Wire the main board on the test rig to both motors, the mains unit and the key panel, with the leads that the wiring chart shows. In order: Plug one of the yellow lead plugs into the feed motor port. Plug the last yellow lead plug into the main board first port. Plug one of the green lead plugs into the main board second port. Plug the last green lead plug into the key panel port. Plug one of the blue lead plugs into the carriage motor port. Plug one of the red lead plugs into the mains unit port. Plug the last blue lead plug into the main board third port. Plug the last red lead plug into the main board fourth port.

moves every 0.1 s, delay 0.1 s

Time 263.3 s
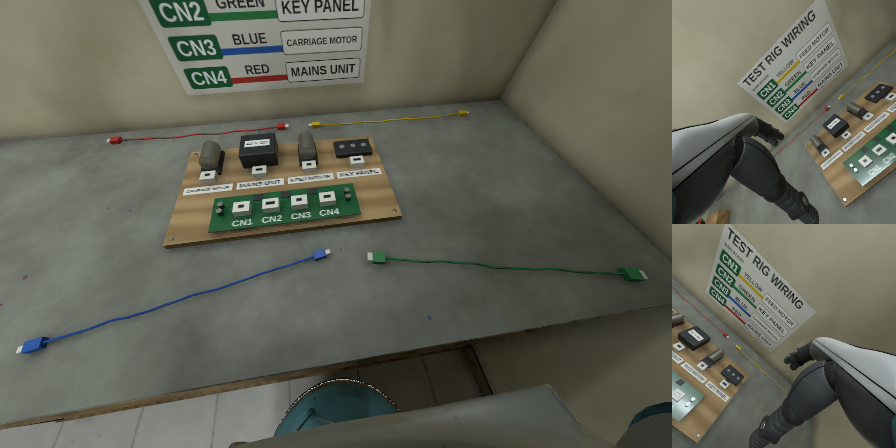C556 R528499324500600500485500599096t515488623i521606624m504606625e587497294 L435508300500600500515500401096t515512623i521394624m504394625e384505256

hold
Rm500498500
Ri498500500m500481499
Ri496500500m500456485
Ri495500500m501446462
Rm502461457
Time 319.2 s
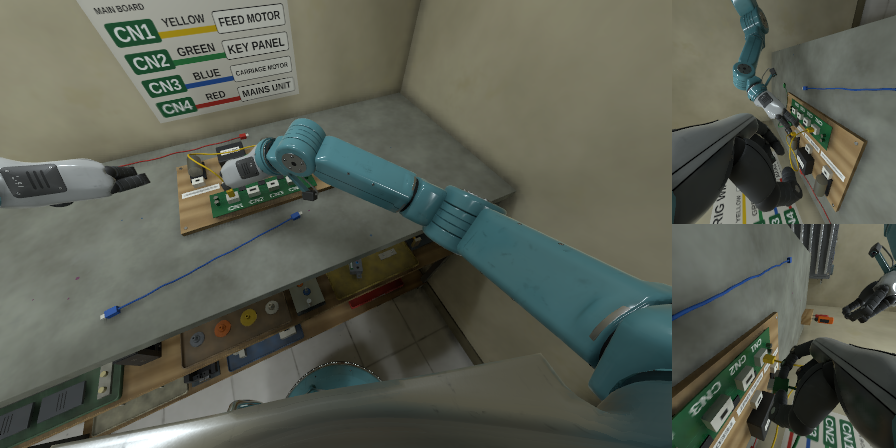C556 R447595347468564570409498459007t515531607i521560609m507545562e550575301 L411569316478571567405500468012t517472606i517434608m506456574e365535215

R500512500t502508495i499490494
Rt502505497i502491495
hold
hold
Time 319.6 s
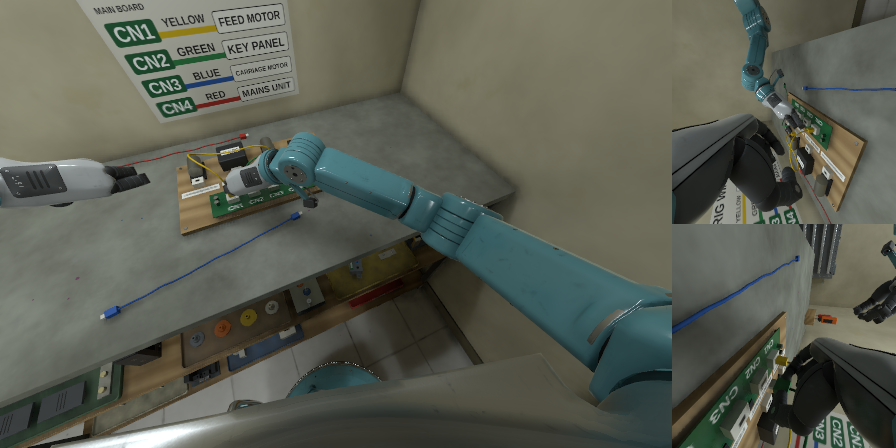C556 R447598348468564570409498459007t516531607i518561609m507545562e550577301 L411569317478571567405500468012t517472606i517434608m506456574e365535215

hold
R501502500500500501500
R502504499
R503505499501499501500
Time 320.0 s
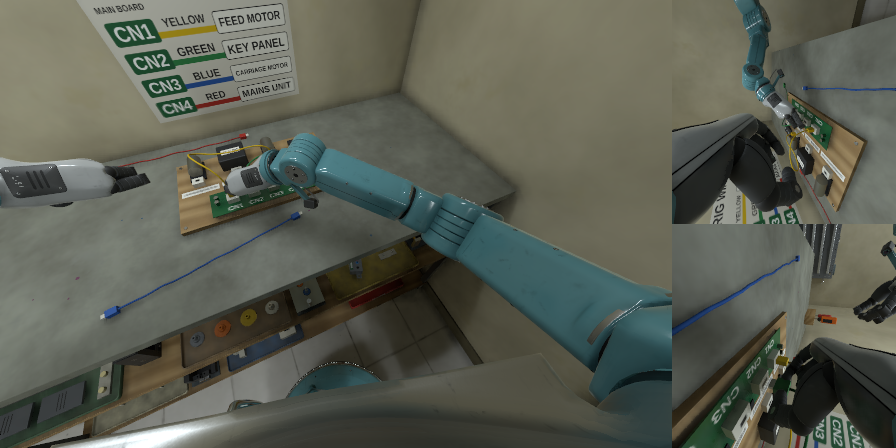C556 R448599347467564570409497459007t516531607i518561609m507545562e550577300 L411569316478571567405500468012t517472606i517434608m506456574e365535215

R502504499501499501500
R501503500500499501500
R500502500
R499502501
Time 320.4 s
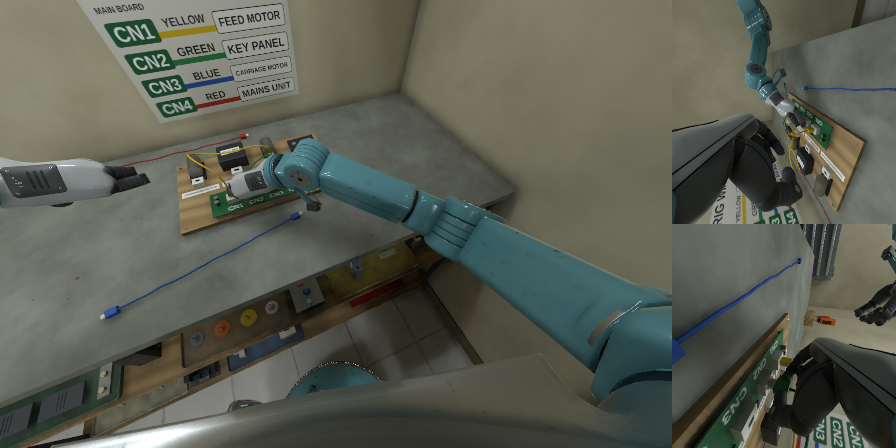C556 R448600347465563570409496458007t516531607i518561609m507545562e551578300 L411569316478571567405500468012t517472606i517434608m506456574e365535215

R498502501
R498501501
R498501501500501500500
R499502500500504501500
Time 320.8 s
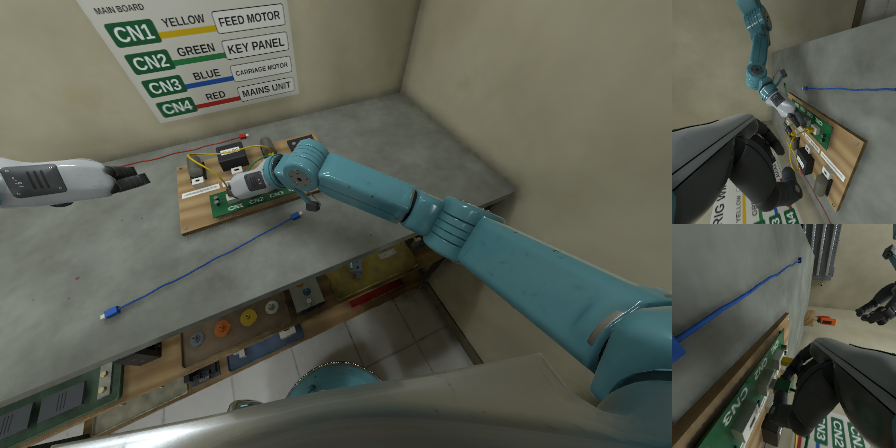C556 R447600348466563570409496459007t516531607i518561609m507545562e551578300 L411569317478571567405500468012t517472606i517434608m506456574e365535215

R501503499499506503500t500507496i502489494
R501504498498501503500t500509495i502488493
R500505499499495502500t501510494i503487492
R500505500499497501500t502512494i503485491
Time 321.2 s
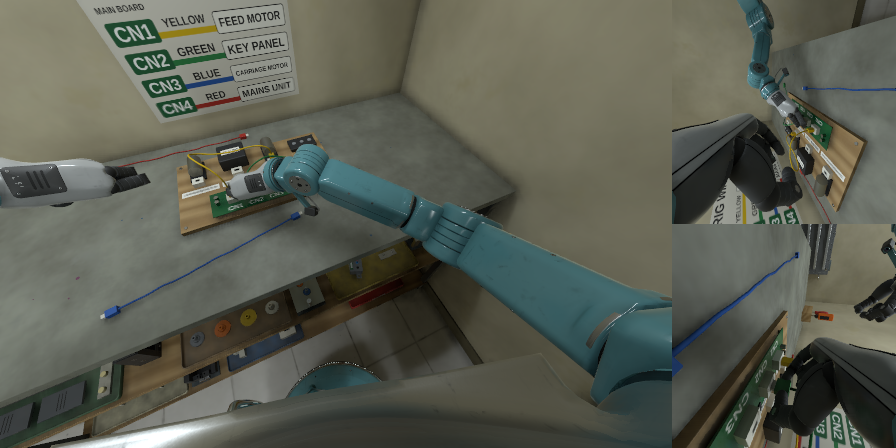C556 R447601347464563569409492460007t515531607i518561609m507545562e551580299 L411569317478571567405500468012t517472606i517434608m506456574e365535215

R501506500499503501500t502513493i503484490
Rt502514493
hold
hold
